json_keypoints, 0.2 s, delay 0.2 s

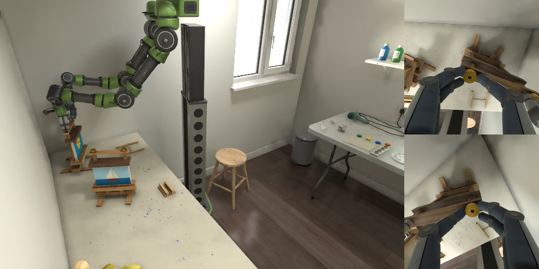R 660 -59 303, 1 -1 -100, -23 -97 1, 22, tips 0 -20 145, 12 19 146, -12 19 146. L 671 85 303, 0 1 -100, 24 -97 -1, 22, tips 0 19 145, 12 -20 147, -12 -21 146. Base. Camera 284 1533 955, -26 -84 -47, -96 28 1
{"right": {"points": [659.5, -57.9, 422.7, 665.0, -38.4, 302.6, 655.5, -79.1, 302.8], "thumb": [0.0, -19.7, 144.9], "index": [11.5, 19.3, 146.4], "middle": [-11.5, 19.1, 146.3]}, "left": {"points": [671.2, 83.5, 423.3, 675.9, 64.3, 303.1, 665.7, 105.0, 303.5], "thumb": [0.0, 18.9, 145.2], "index": [11.5, -19.6, 146.7], "middle": [-11.5, -20.6, 146.5]}, "base": [0.0, 0.0, 0.000]}

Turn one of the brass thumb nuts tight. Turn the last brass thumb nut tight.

{"right": {"points": [658.5, -61.0, 420.8, 646.5, -43.5, 300.9, 671.2, -77.0, 300.7], "thumb": [0.0, -19.4, 144.8], "index": [11.5, 18.3, 146.1], "middle": [-11.5, 19.0, 146.3]}, "left": {"points": [671.3, 86.4, 420.6, 690.6, 77.4, 300.7, 652.6, 95.5, 300.6], "thumb": [0.0, 18.9, 145.1], "index": [11.5, -19.3, 146.6], "middle": [-11.5, -20.2, 146.3]}, "base": [-0.2, 0.2, 0.000]}
